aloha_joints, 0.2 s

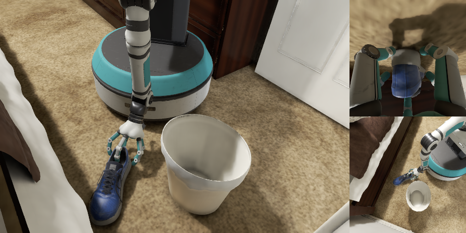R joints -6 99 91 18 -48 -31, 522 -13 49, 60 -17 -78, 77 39 50, 94, tips 0 -55 146, 52 -17 147, 32 45 146, -32 45 146, -53 -16 146. Torso joints 274. Camera 1118 222 893, -71 -6 -70, -14 99 6
[-0.098, 1.720, 1.594, 0.314, -0.840, -0.545, 0.60, 0.000, -0.055, 0.146, 0.052, -0.017, 0.147, 0.032, 0.045, 0.146, -0.032, 0.045, 0.146, -0.053, -0.016, 0.146, 0.274]

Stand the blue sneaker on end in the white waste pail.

[-0.006, 1.731, 1.590, 0.100, -0.855, -0.603, 0.60, 0.000, -0.055, 0.146, 0.053, -0.017, 0.147, 0.032, 0.044, 0.147, -0.032, 0.045, 0.147, -0.053, -0.016, 0.146, 0.274]
